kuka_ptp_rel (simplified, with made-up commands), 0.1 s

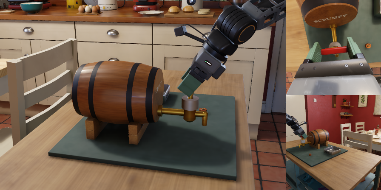R joints -33 19 91 -29 44 54, 555 249 161, 58 -3 -82, -6 -100 -1, 71. Torso joints 325. Camera 531 1060 438, 16 -92 -36, -99 -17 -1

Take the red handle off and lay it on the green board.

PTP_REL {A1 -0.03, A2 -0.15, A3 -0.30, A4 0.21, A5 0.39, A6 -0.29}
GRIP(61.0)
